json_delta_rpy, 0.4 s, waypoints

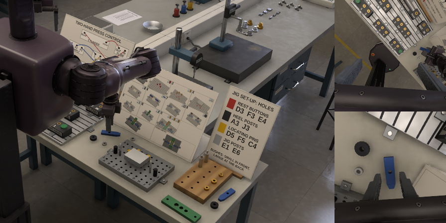R 478 -2 46, 0 0 -100, 90 43 0, 36. L 367 251 453, 0 0 -100, 64 -77 0, 110. Base. Camera -858 -992 1274, 73 39 -57, 52 -85 8

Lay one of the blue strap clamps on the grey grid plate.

{"right": {"position": {"x": -1.0, "y": -0.7, "z": -31.7}, "rotation": {"roll": -0.1, "pitch": 0.1, "yaw": 0.4}}, "left": {"position": {"x": -0.1, "y": 0.6, "z": -0.1}}, "base": {"forward": -0.2, "left": 0.0, "turn_left": 0.0}}
